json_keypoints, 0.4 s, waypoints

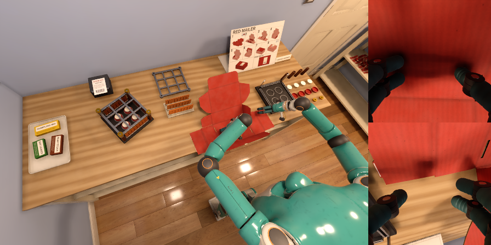R 557 -228 62, 41 25 -88, -4 97 26, 55, tips 0 -36 146, 12 38 146, -12 34 147. L 516 39 21, 18 -3 -98, 4 100 -3, 59, tips 0 39 145, 12 -38 146, -12 -38 147. Base. Camera 275 500 974, 35 -21 -91, -34 -94 8
{"right": {"points": [507.7, -257.9, 167.4, 558.5, -264.0, 52.6, 555.5, -192.0, 71.7], "thumb": [0.0, -35.6, 145.6], "index": [11.5, 38.5, 146.3], "middle": [-11.5, 33.8, 146.6]}, "left": {"points": [494.4, 42.9, 138.8, 517.6, 78.4, 19.8, 514.5, -0.8, 21.9], "thumb": [0.0, 38.6, 145.3], "index": [11.5, -37.8, 146.3], "middle": [-11.5, -37.7, 146.7]}, "base": [0.0, 0.0, 0.000]}

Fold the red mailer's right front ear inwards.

{"right": {"points": [463.7, -293.2, 175.3, 488.8, -241.6, 62.6, 491.8, -184.0, 118.1], "thumb": [0.0, -39.1, 145.5], "index": [11.5, 38.4, 146.6], "middle": [-11.5, 37.6, 146.4]}, "left": {"points": [493.6, 41.9, 127.8, 517.0, 81.9, 9.9, 514.2, 0.8, 9.8], "thumb": [0.0, 39.4, 145.3], "index": [11.5, -40.6, 148.4], "middle": [-11.5, -38.2, 146.9]}, "base": [0.1, 0.1, 0.000]}
